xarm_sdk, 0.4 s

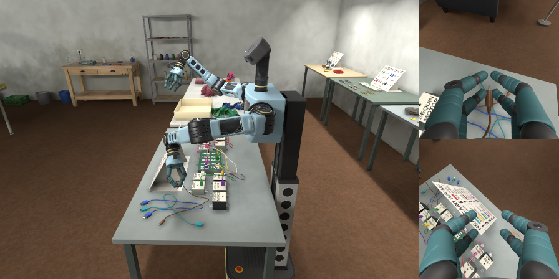R 571 -363 503, 40 40 -82, 71 -71 0, 40, tips 19 -28 131, 19 28 131, -19 28 131, -19 -28 131. L 451 270 206, -19 68 -71, 96 28 1, 4, tips 19 10 131, 19 -10 131, -19 -12 132, -19 12 132. Base. Camera 251 1238 888, 4 -90 -43, -100 -4 -2
right.set_servo_cartesian([571.0, -362.7, 502.7, 179.9, -34.4, 45.0])
right.set_gripper_position(307)
right.move_thumb(18.6, -28.3, 131.2)
right.move_index(18.6, 28.3, 131.2)
right.move_middle(-18.6, 27.9, 131.0)
right.move_ring(-18.6, -28.1, 130.8)
left.set_servo_cartesian([451.0, 270.3, 206.1, 179.1, -44.5, 106.7])
left.set_gripper_position(27)
left.move_thumb(18.6, 9.9, 131.3)
left.move_index(18.6, -9.9, 131.1)
left.move_middle(-18.6, -11.9, 131.8)
left.move_ring(-18.6, 12.2, 131.9)
base.move(0.0, 0.0, 0.0)

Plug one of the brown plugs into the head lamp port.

right.set_servo_cartesian([571.2, -362.9, 502.7, 179.8, -34.4, 45.1])
right.move_middle(-18.6, 27.0, 130.3)
left.set_servo_cartesian([349.4, 270.3, 237.4, 180.1, -44.8, 124.4])
left.set_gripper_position(29)
left.move_index(18.6, -10.2, 131.0)
left.move_middle(-18.6, 3.6, 125.3)
left.move_ring(-18.6, -3.3, 124.8)
